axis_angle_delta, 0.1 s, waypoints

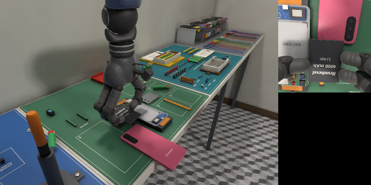R 649 83 40, 0 -1 -100, -45 89 -1, 47, tips 0 -35 159, 15 34 161, -15 34 161. Base. Camera 246 230 349, 79 -38 -49, -43 -90 1

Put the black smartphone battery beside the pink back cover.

position: -1.0 4.5 -1.0; rotation: 0.90 -0.44 0.04 0.2; gripper: 3.2; thumb: 0.0 1.0 -0.4; index: 0.0 -0.8 -0.3; middle: 0.0 -0.8 -0.3
base: 0.0 0.0 0.0
